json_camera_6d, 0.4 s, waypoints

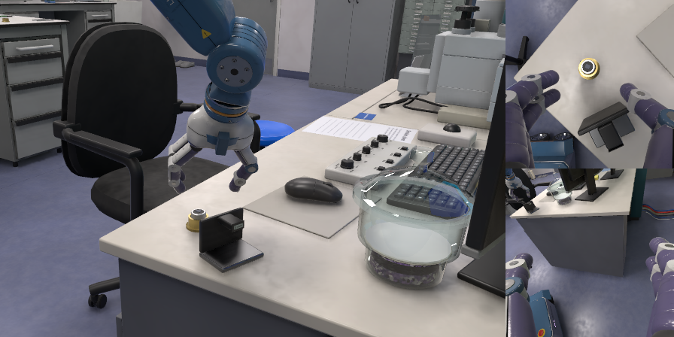R 313 227 -97, 9 0 100, 96 25 -9, 126, tips 0 -75 146, 12 74 147, -12 74 147. L -69 20 768, -22 67 71, 97 8 22, 68, tips 0 43 146, 12 -42 147, -12 -42 147. Camera 384, 4 -94 -35
{"right": {"position": [0.313, 0.227, -0.097], "rotation": [0.246, -0.969, -0.025, 0.965, 0.247, -0.091], "gripper": 0.126, "thumb": [0.000, -0.075, 0.146], "index": [0.012, 0.074, 0.147], "middle": [-0.012, 0.074, 0.147]}, "left": {"position": [-0.069, 0.020, 0.768], "rotation": [-0.091, -0.734, 0.673, 0.972, 0.083, 0.222], "gripper": 0.068, "thumb": [0.000, 0.043, 0.146], "index": [0.012, -0.042, 0.147], "middle": [-0.012, -0.042, 0.147]}}

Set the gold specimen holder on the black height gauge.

{"right": {"position": [0.313, 0.227, -0.097], "rotation": [0.246, -0.969, -0.026, 0.965, 0.247, -0.090], "gripper": 0.126, "thumb": [0.000, -0.075, 0.146], "index": [0.012, 0.074, 0.147], "middle": [-0.012, 0.074, 0.147]}, "left": {"position": [-0.071, 0.027, 0.776], "rotation": [-0.157, -0.750, 0.642, 0.960, 0.035, 0.276], "gripper": 0.069, "thumb": [0.000, 0.043, 0.146], "index": [0.012, -0.042, 0.147], "middle": [-0.012, -0.042, 0.147]}}
